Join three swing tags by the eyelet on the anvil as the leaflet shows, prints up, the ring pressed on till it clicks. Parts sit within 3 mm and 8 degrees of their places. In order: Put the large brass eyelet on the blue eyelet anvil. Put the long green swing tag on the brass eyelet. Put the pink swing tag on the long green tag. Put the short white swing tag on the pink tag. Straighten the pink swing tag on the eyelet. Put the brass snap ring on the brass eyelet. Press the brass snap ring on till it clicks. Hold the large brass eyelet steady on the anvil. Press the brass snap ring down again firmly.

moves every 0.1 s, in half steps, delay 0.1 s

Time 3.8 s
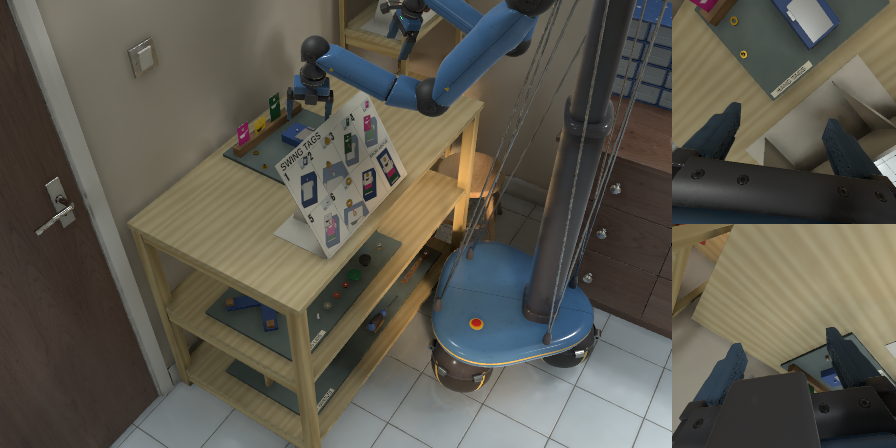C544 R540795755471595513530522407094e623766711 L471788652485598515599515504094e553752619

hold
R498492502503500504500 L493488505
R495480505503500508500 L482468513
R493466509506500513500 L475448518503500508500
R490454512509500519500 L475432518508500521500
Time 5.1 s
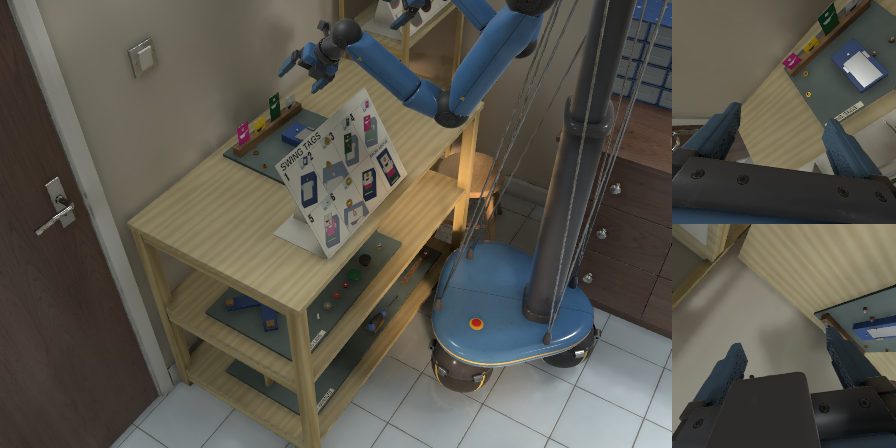C544 R534768762441575530518548414094e626766709 L465760655441574531580559511094e565758615

R495470507506500511500 L507478493510500525500
R497478505503500508500 L505484493507500517500
R497486505503500506500 L503490495504500512500
hold
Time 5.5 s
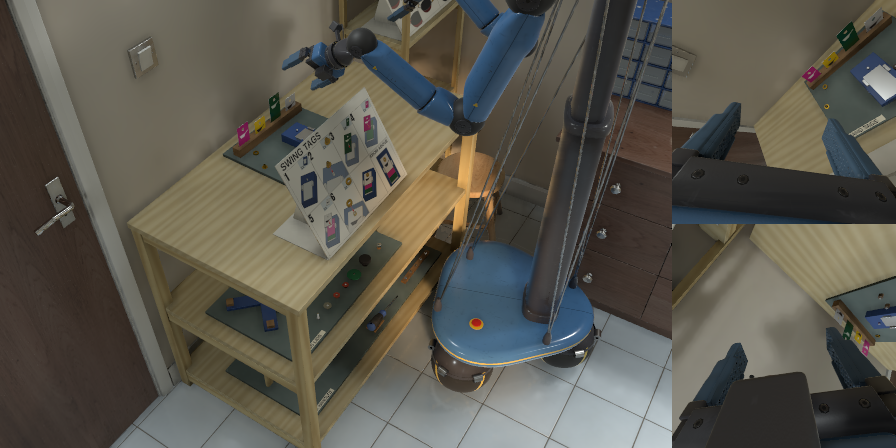C544 R532761763434567533513554417094e627766708 L467754654427558536566573517094e574762612

hold
hold
hold
B499503505
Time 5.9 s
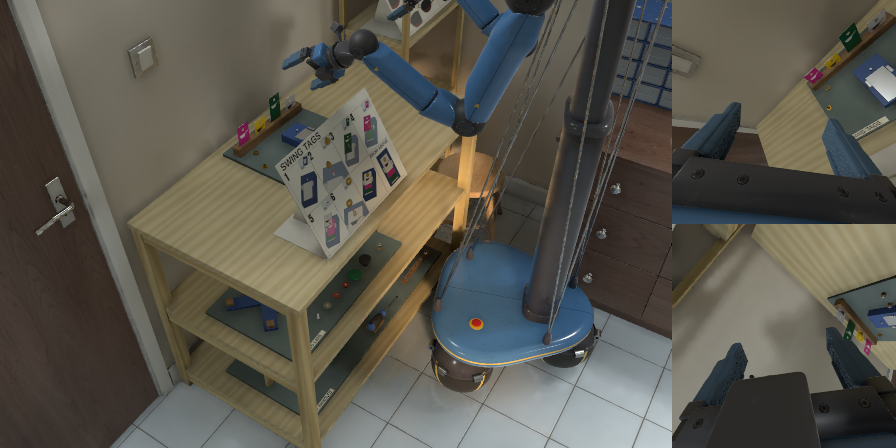C544 R532761764434567534512554417094e627766708 L467754654426557537565574517094e575762611

B497510516
R499498496 B493520532
B490529546
B487536557
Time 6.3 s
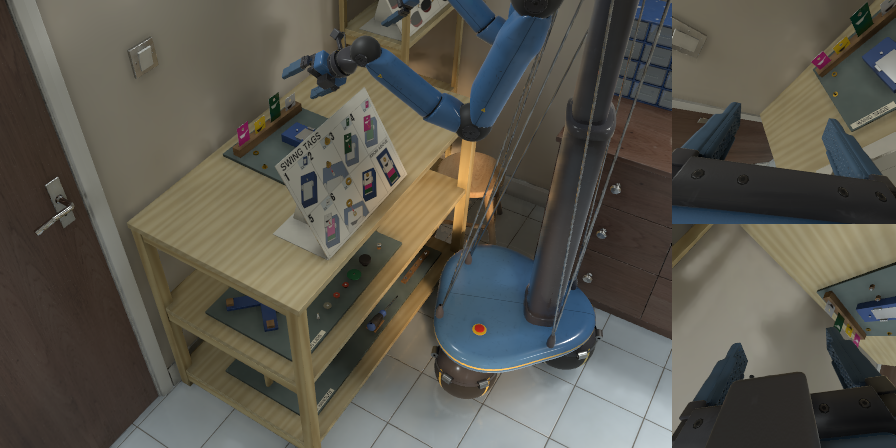C544 R527761756432567530517553417094e624766703 L467754643425557532565574519094e577762604

B485540565
B484543569
B484542568
B485538564
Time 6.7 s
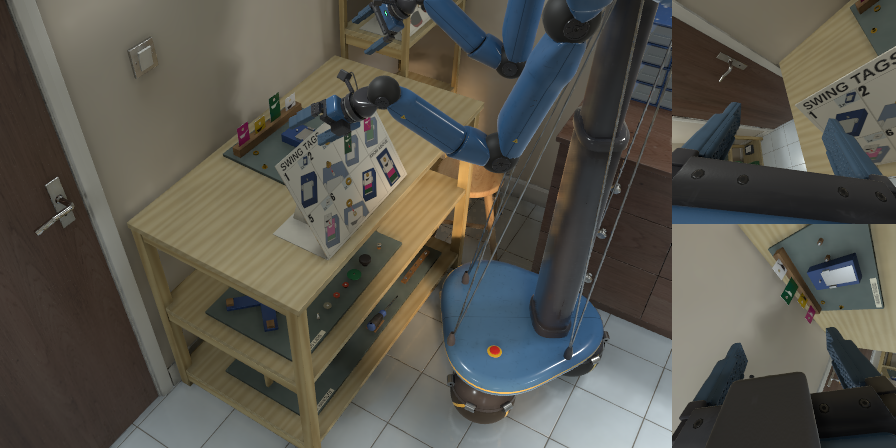C544 R509761707427567515534554423094e616766682 L475755584420557516559573534094e589762576

B487533555
B490526543
B494517529
L496500507 B498508514
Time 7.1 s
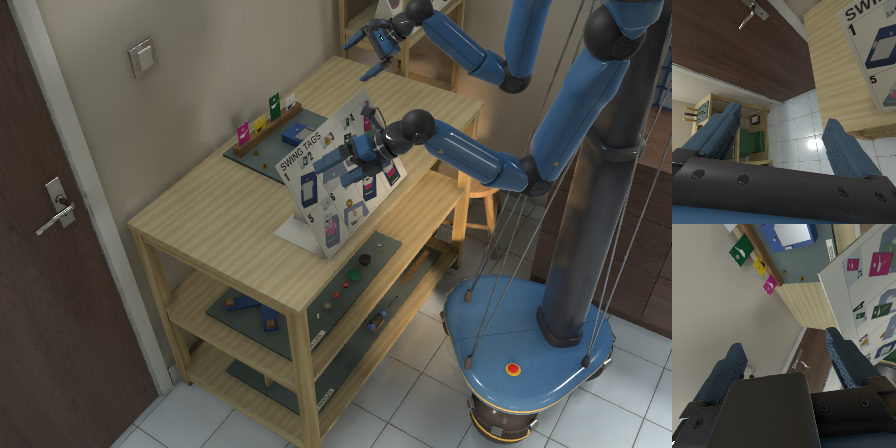C544 R504760673426567504545555429094e613766663 L489754546418557504553574542094e604762554

B503502507
B508501513
B514503524
B519505535
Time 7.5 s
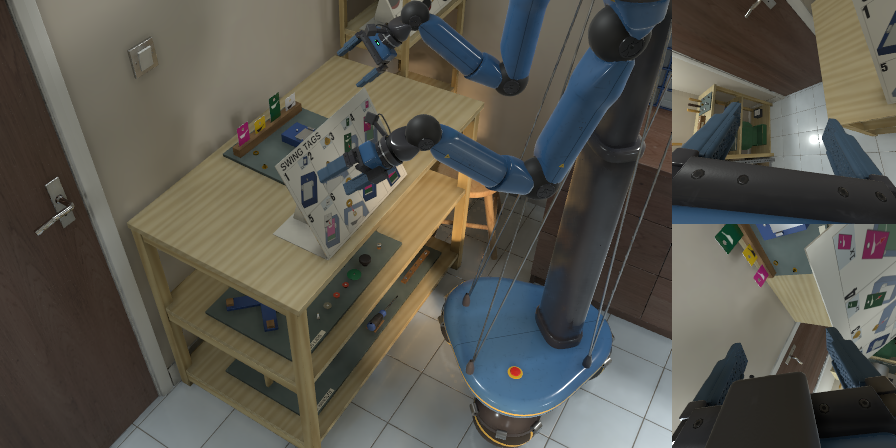C544 R500761667426567500548554431094e610766660 L490754540418557500551574544094e606762550

B523507544
B527509552
B531510559
B534511564
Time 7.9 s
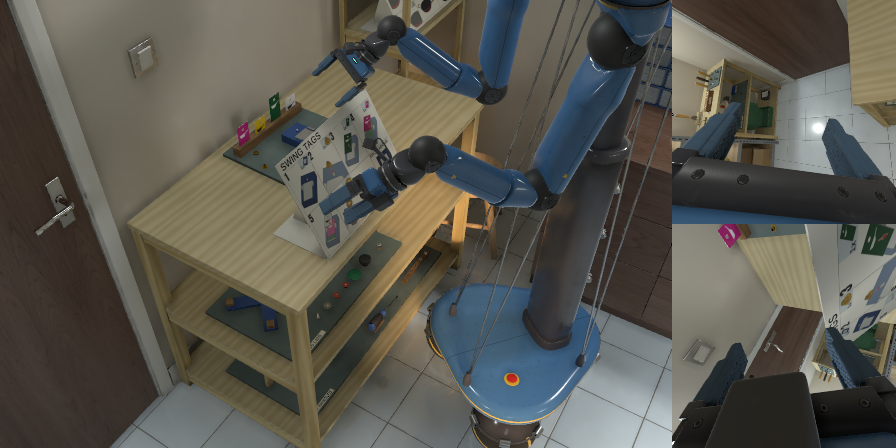C544 R485761645426567492556554437094e595766651 L491754517418557490545574550094e605762541

B535511567
B535511568
B535511568
B535511566
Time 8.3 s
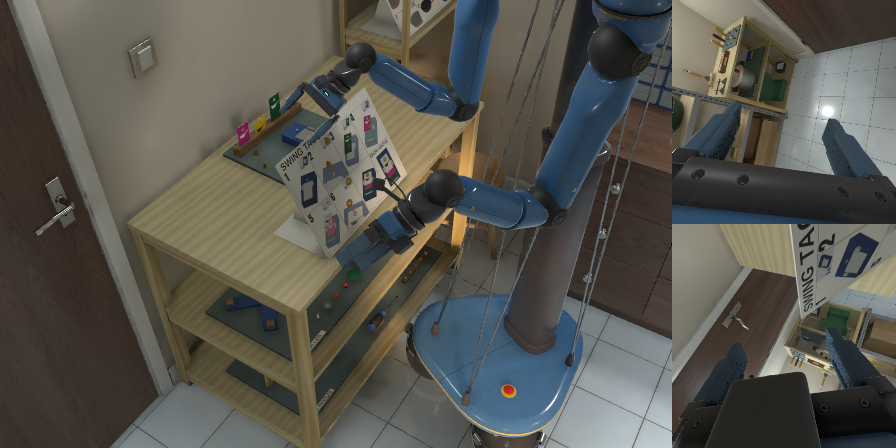C544 R465761599430567475569554452094e574766632 L500754477423557472533574559094e606762527

B533510562
B529509556
B525507549
B521506540
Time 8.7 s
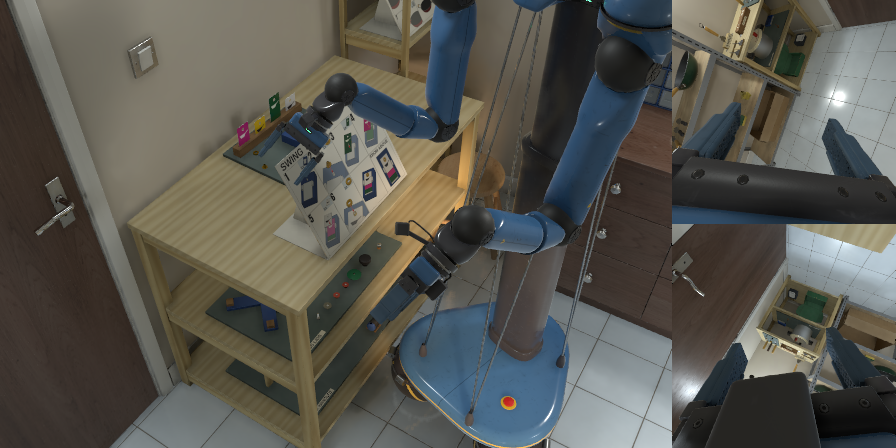C544 R458761564435567464576554464094e557766612 L513755448429557460523573564094e609762514

B516504531
B510503520
B504501509
hold
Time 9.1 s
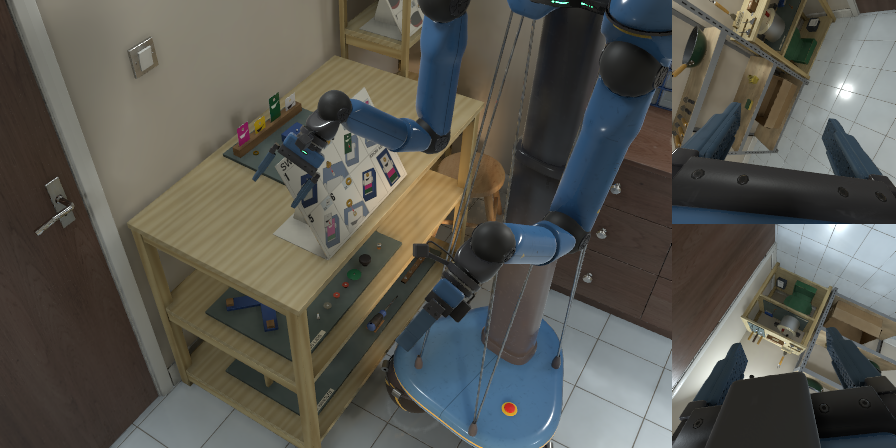C544 R457761543439567458579554471094e551766600 L522755433433557453517573566094e611762508

hold
hold
hold
hold
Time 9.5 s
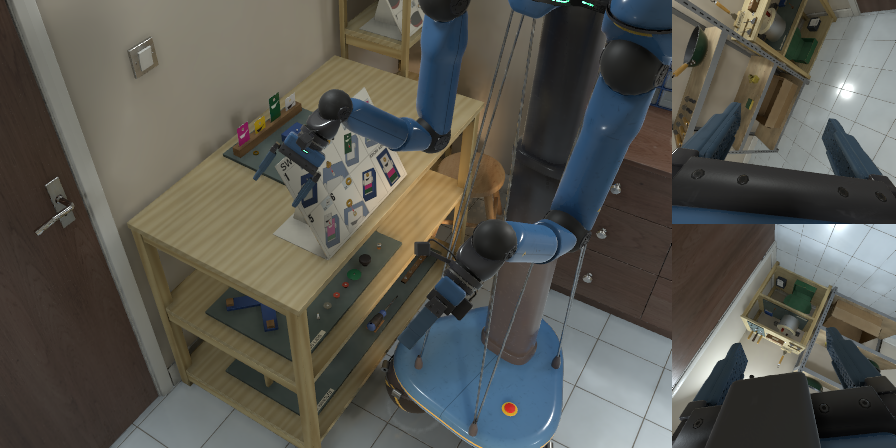C544 R457760543439567458579554471094e551766600 L523754434433557453516574566094e612762508

hold
hold
hold
hold
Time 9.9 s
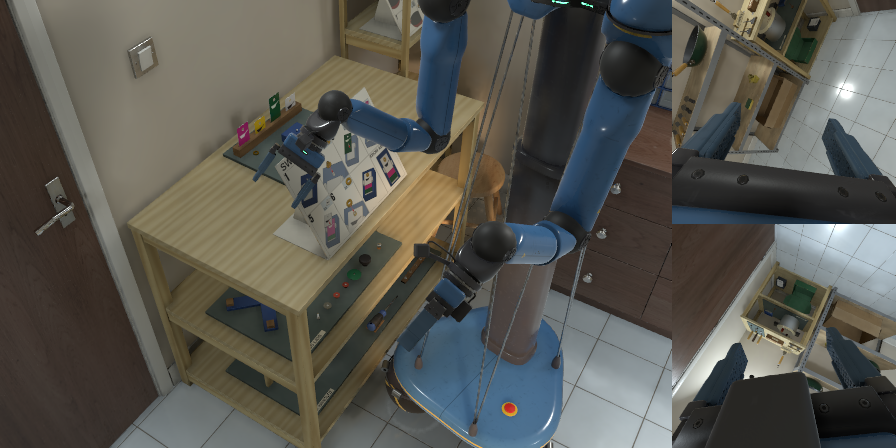C544 R457761542439567458579554472094e551766600 L523755433433557453516574566094e612762508

R486502524505502494500
R467506549511506489500
R450508566515508483500
R442510578518510481500
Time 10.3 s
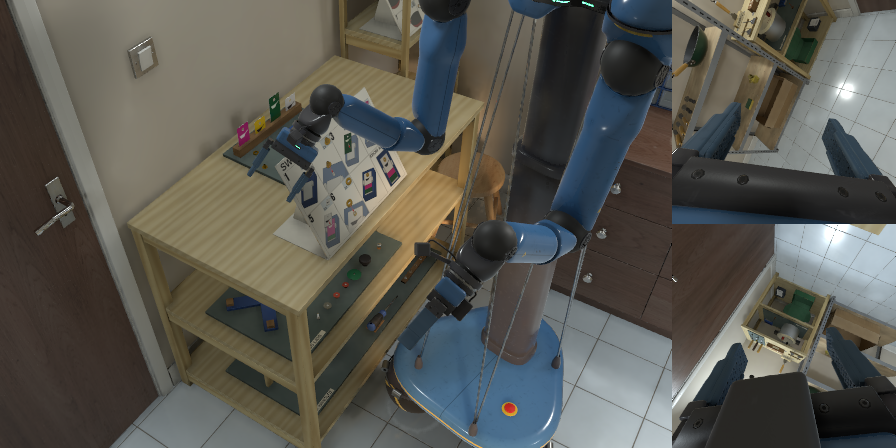C544 R452762550442572463581551472094e547766598 L523754433433557453516574566094e612762508

R441510587521510478500
R442510588521510478500
R442508588521512478500
R443510590521512478500
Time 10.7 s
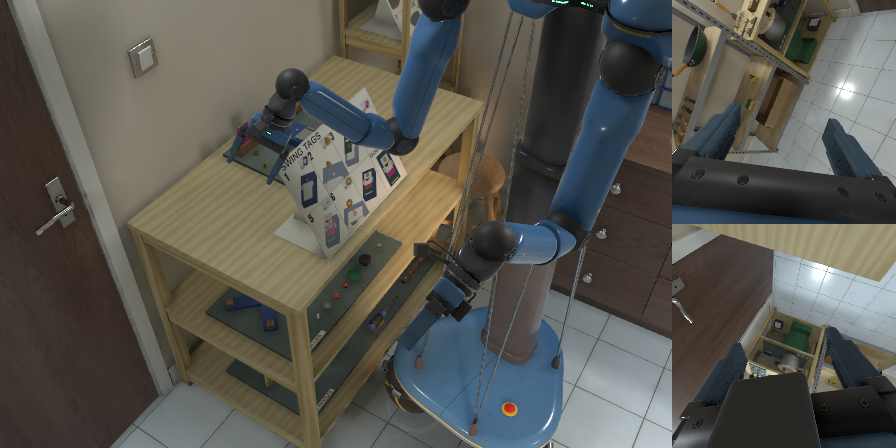C544 R439764568452585479587542473094e531763595 L523754433433557453516574566094e612762508

R449512590521510478500
R453516592523510477500
R457520594523512477500
R460522595523512477500
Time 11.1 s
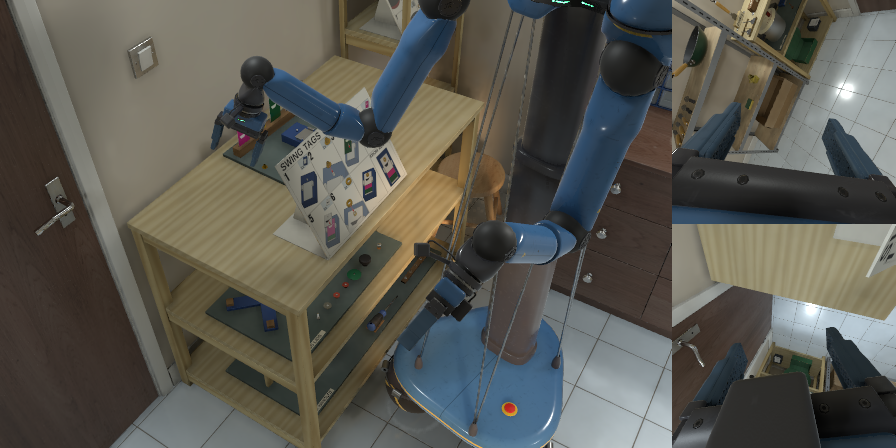C544 R429767586465594494591532472094e515757597 L523754433433557453516574566094e612762508

R466526597523510477500
R472530598523510477500
R478534598521512478500
R483538599522512480500
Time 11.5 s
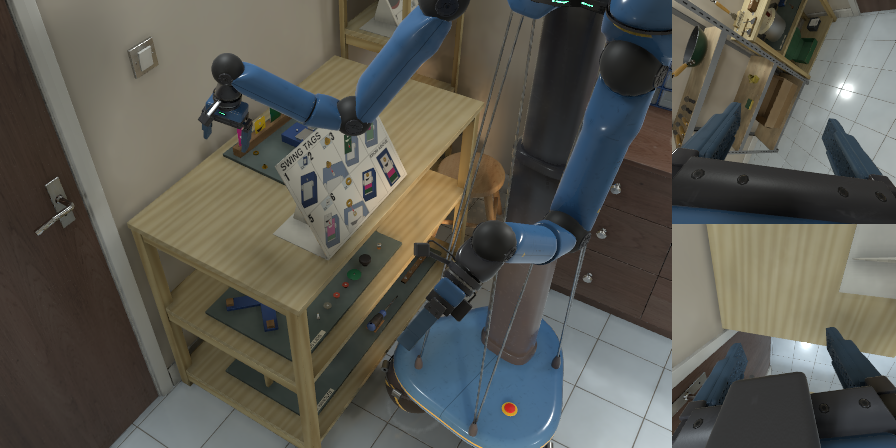C544 R421773610485598514593519468094e503751601 L523754433433557453516574566094e612762508

R488542598524510479500
R491542596521510478500
R494542596521510478500
R494542596522510480500
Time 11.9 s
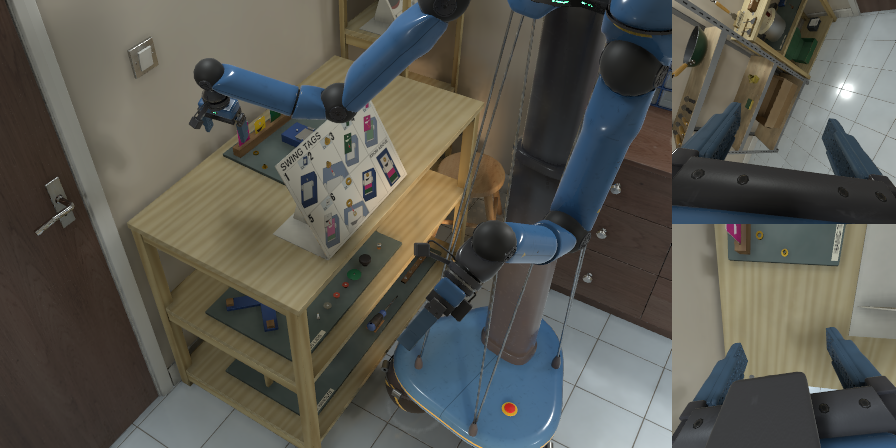C544 R418781629501596528593510463094e495745606 L523754433433557453516574566094e612762508

R493540589521508481500
R495534578518508484500
R496524556514506489500
R495516536509502493500
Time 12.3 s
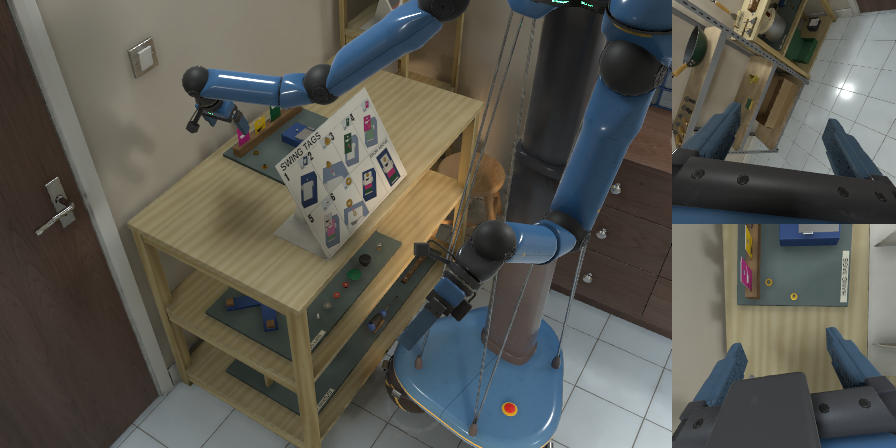C544 R417791650520588542590501457094e485735612 L523754433433557453516574566094e612762508

R498508517
R501502504
hold
hold
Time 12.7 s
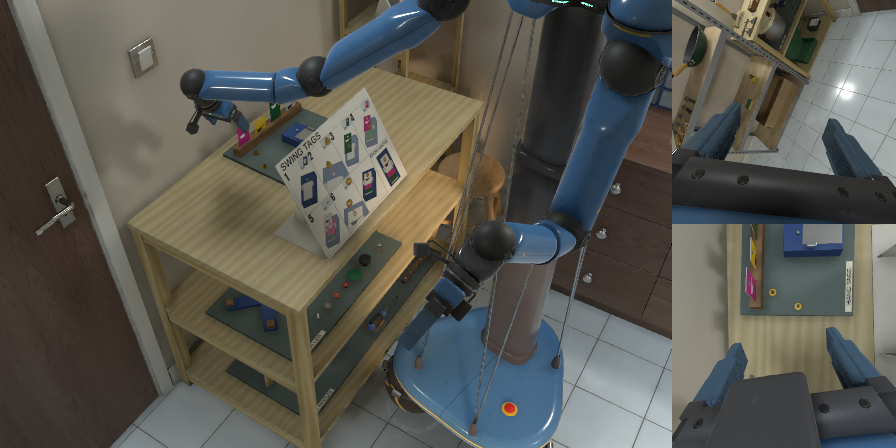C544 R417792653522587545590500457094e482730613 L523754433433557453516574566094e612762508

hold
B498495500
B495487500
B494484500
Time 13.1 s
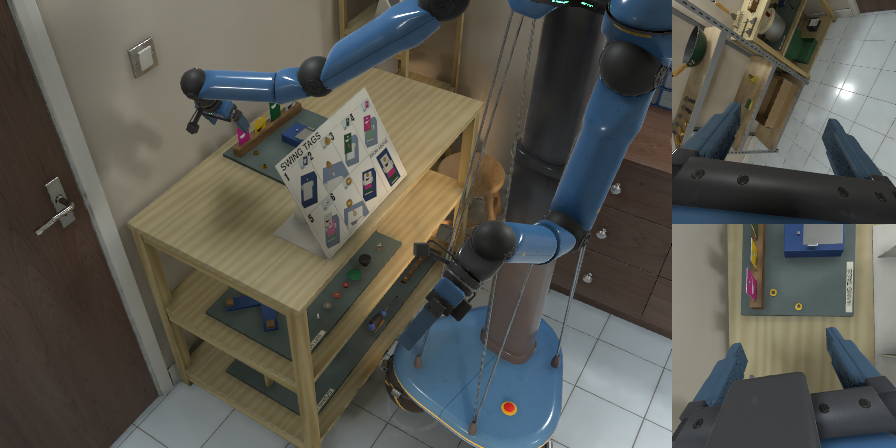C544 R416792654521587545590500457094e482731614 L522755434433557453516573566094e611762509

B495488500
hold
hold
hold
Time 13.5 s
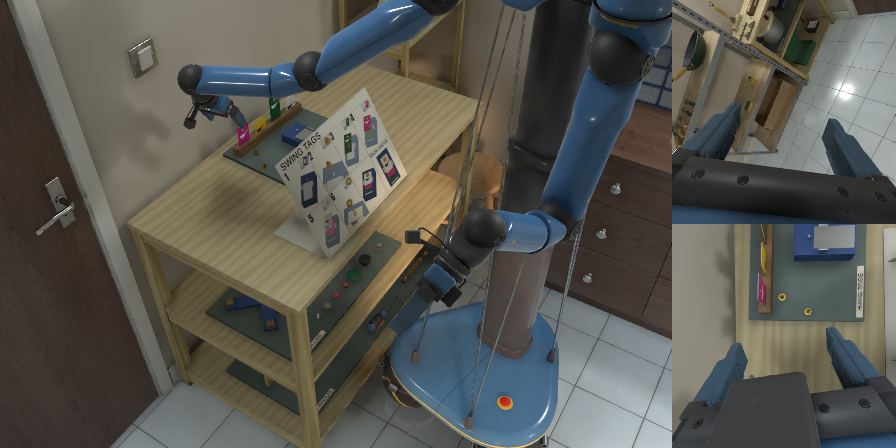C544 R414793660522587544590499457094e480731619 L519754441433557452517574565094e609762514

hold
hold
hold
hold
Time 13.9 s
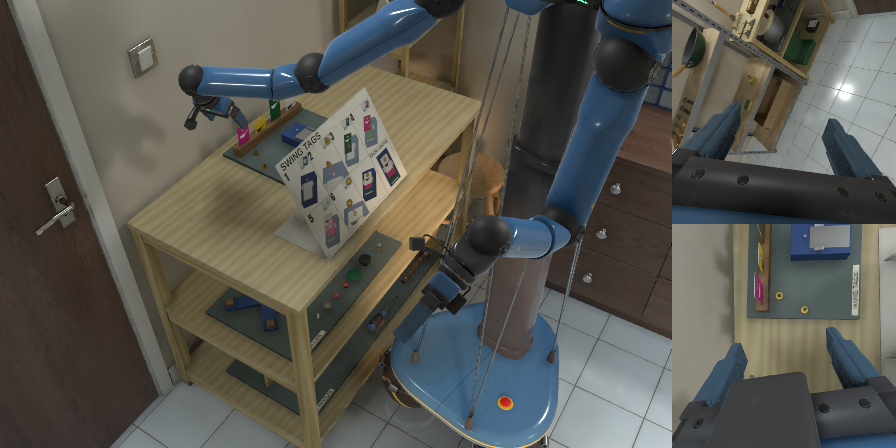C544 R415792657521587545590500457094e480731619 L521755437433557453516573566094e609762513

hold
hold
hold
R502500496 L504504495
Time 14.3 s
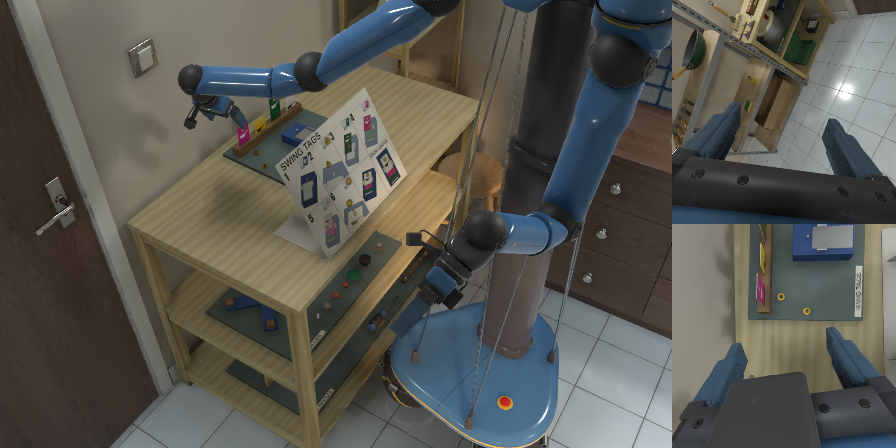C544 R414793659522587545590500457094e480731619 L520754439433557453516574565094e609762514

R502514499e500516500 L502516499e500516500
R501532502e502536499 L500532503e500534500
R500546503e500544500 L498544504e501544502
R497552502e497538500 L498550501e502544503
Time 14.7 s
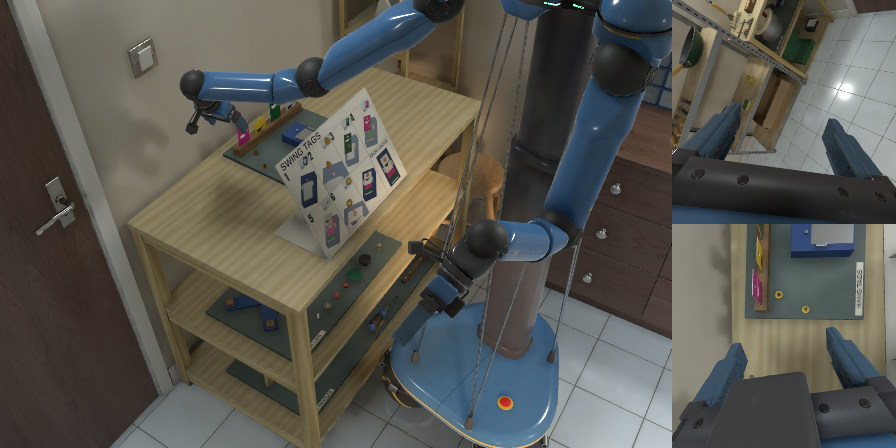C544 R415797658521587545590500457094e480734619 L521760438433557453516574566094e609766514

R500548500e497538500 L500548500e501542502
R502542499e500540500 L500542497e500540500
R502534499e502542499 L502536499e499540498
R502522499e502542499 L502524499e494536495
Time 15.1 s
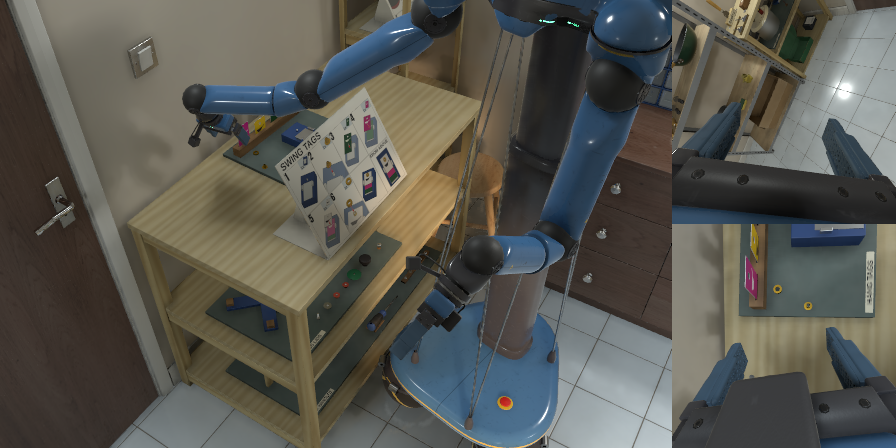C544 R414808659522587545590500457094e479743619 L520770439433557453516574566094e610775514

R500508500
hold
L501498502
hold
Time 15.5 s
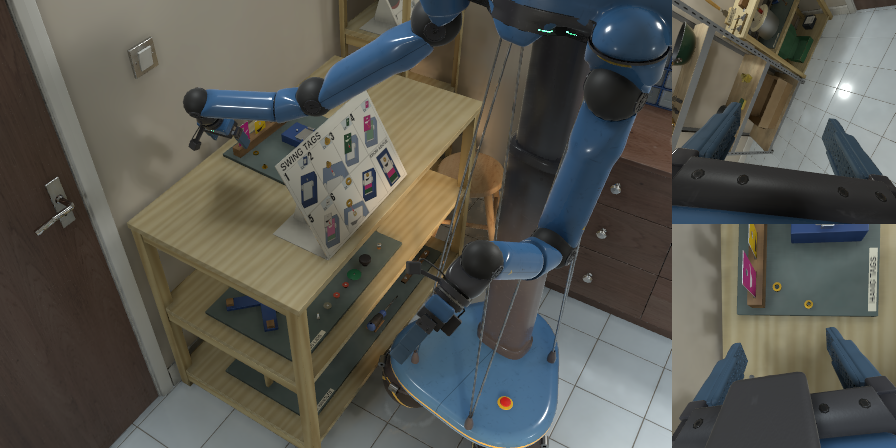C544 R414810659521587545590500457094e480748619 L520772438433557453516574566094e609780513

hold
R501506504494490499500
R500514510488478497500
R499522516481470495500
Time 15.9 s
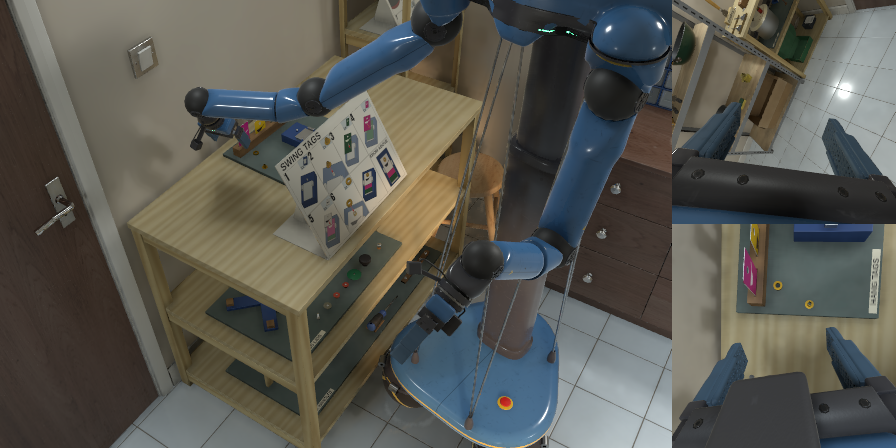C544 R414811659520588543592498462094e480749619 L520772438433557453516574566094e609780514

R498524517478464494500
R499526518475462494500
R501526517475462494500
R502524516476462496500
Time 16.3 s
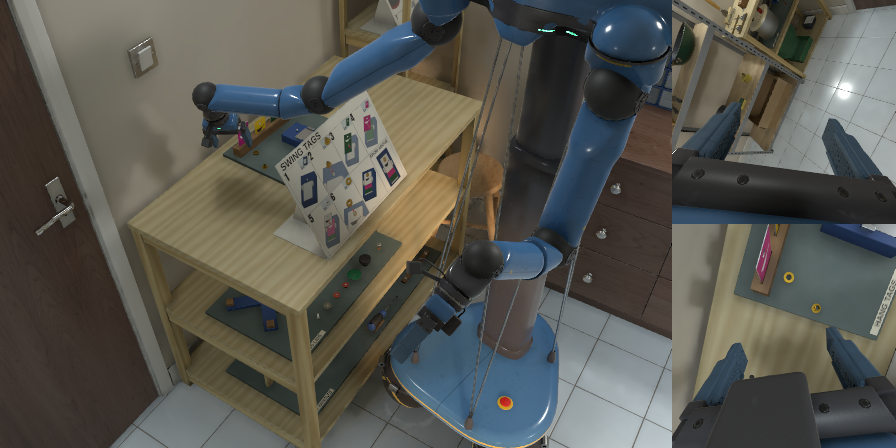C544 R414816662514593534598490485094e482750623 L520772439433557453516574566094e609780514

R507526515476460496497
R513526513475460494500
R519524511475462494484
R522522508475462494500
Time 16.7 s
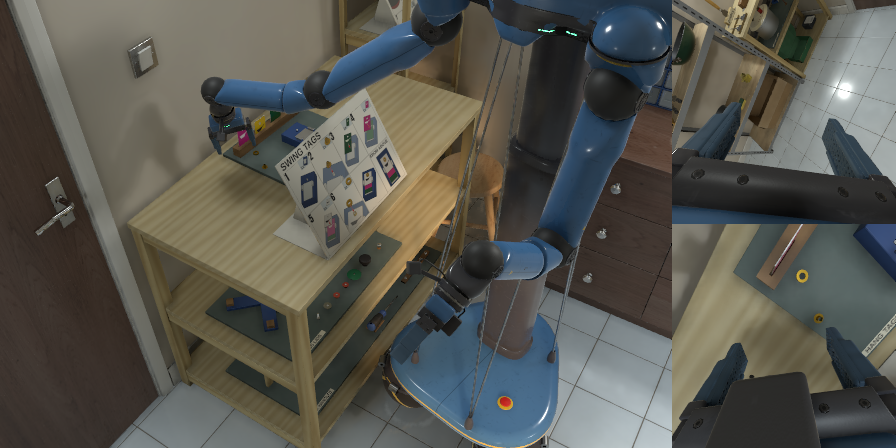C544 R415821666511597520598486517094e484750629 L520772438433557453516574566094e609780514

R528524506475460494478
R533524507476460496500
R539524505475462494487
R541522504475462494500
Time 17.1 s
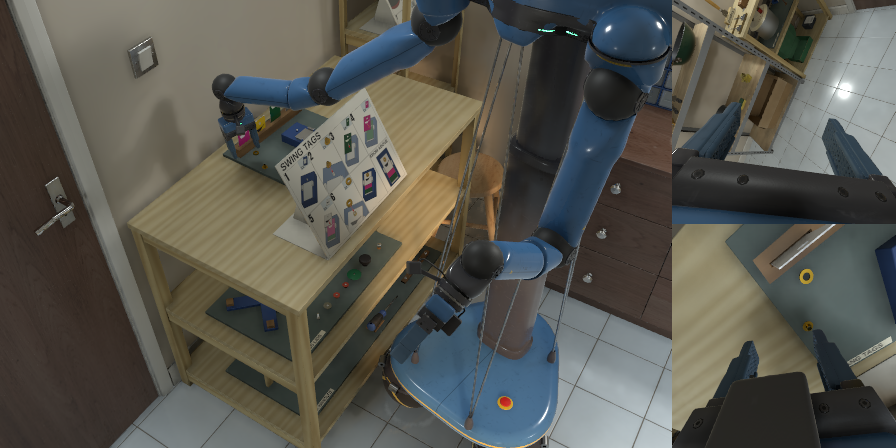C544 R422827667512599502585489551058e486751634 L520772439433557453516574566094e609780514

R542522502477462493490
R541522501478464494500
R535516503481468495496
R527512502485476497500
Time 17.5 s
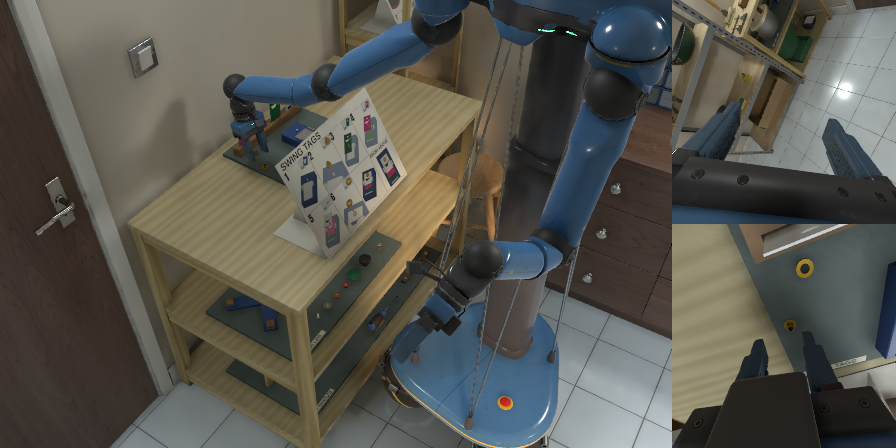C544 R431832668517598489567496574038e489751639 L520772439433557453516574566094e609780514

R518508501490486497500 L500500500
R510504500496492498500
hold
hold
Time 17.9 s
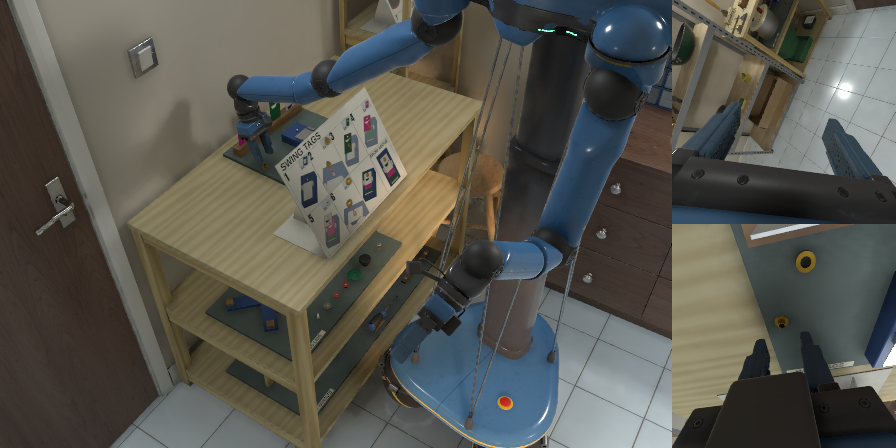C544 R435834668520597485559500581038e488749641 L520772439433557453516574566094e609780514

hold
R499516498502502503493
R499530498506502508490
R500534500506500508500
R500530500505500506500
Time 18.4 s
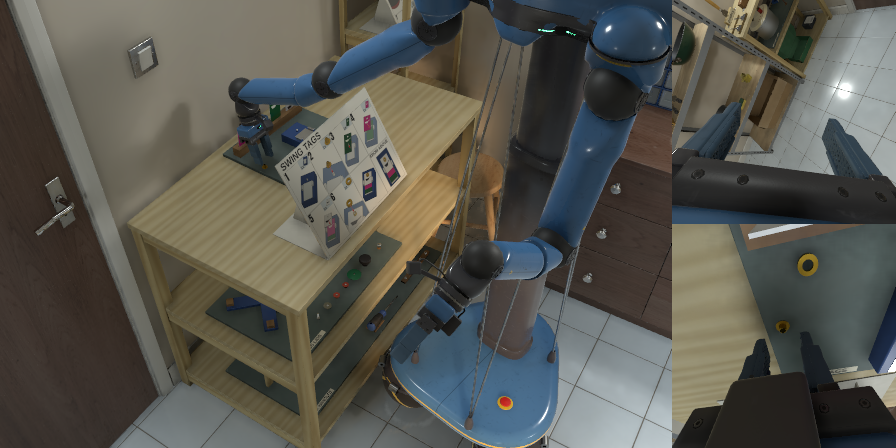C544 R434837668518598487560500580031e489751640 L520772439433557453516574566094e609780514

R500522500504500505500
R500518500502500503500
R500510500
hold
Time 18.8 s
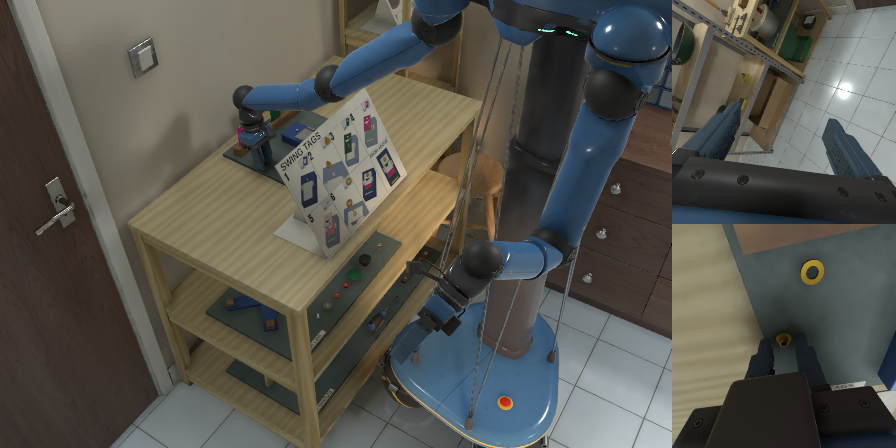C544 R434843668514598490560500580028e490752639 L520772439433557453516574566094e609780514

hold
R500500500500500500479
hold
hold
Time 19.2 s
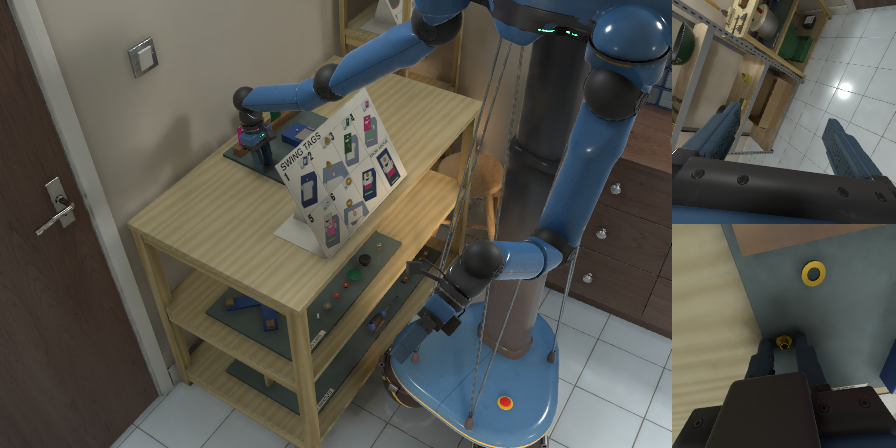C544 R434843668514598490560500580028e490751640 L520772439433557453516574566094e609780514

hold
hold
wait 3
R495476514
R493456531
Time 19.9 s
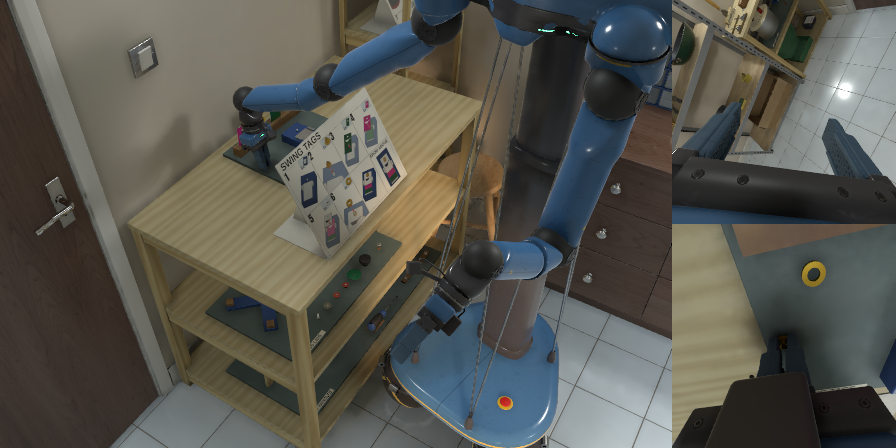C544 R434843668514598490560500580009e490751640 L520772439433557453516574566094e609780514

R509452557500504500500
R530460581500506500500
R544466592500506500500
R553470591500506500500
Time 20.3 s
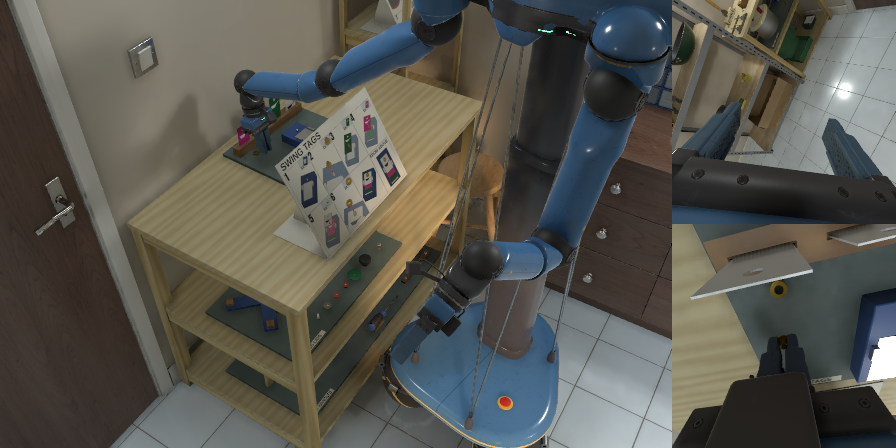C544 R435835677514598490561500579009e492750645 L520772438433557453516574566094e609780514

R561478585500506500500
R565488577500506500500
R558494561
R548498546500504500500
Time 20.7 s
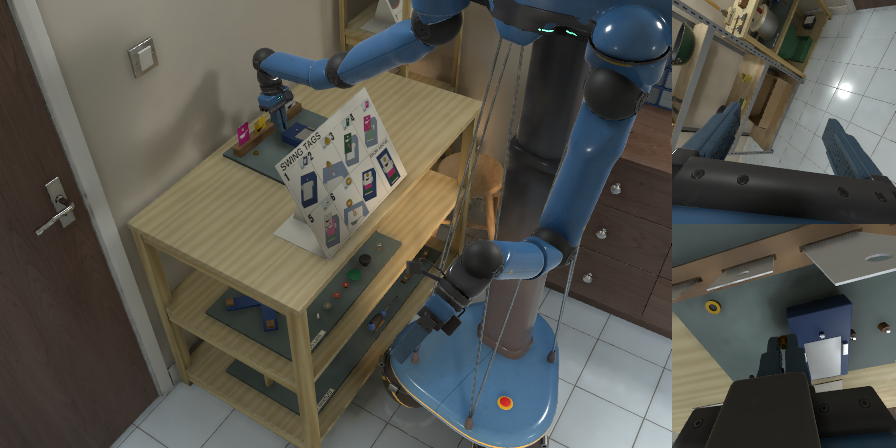C544 R449829699513599489565500576009e499750654 L520772439433557453516574566094e609780514

R530506522
R514512505
R506510498
hold
